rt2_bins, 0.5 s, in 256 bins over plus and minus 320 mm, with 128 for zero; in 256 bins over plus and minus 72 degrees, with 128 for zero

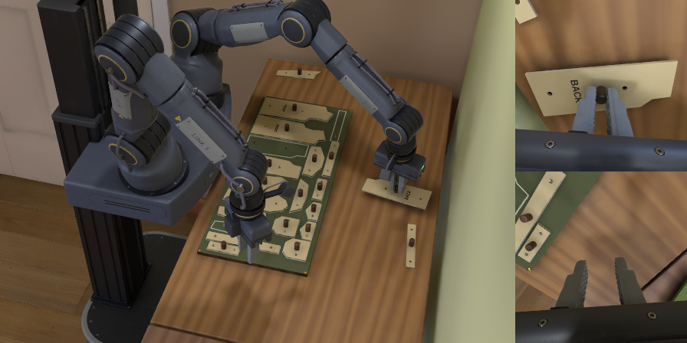R 338 -329 125, 0 0 -100, 70 -71 0, 30. L 610 38 36, 6 16 -98, -94 33 0, 11. Base. Camera 612 -1298 1294, -19 71 -68, 97 26 0

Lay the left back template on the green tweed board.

0 150 142 126 130 126 120 186 112 133 142 128 128 171 255 128 128 128
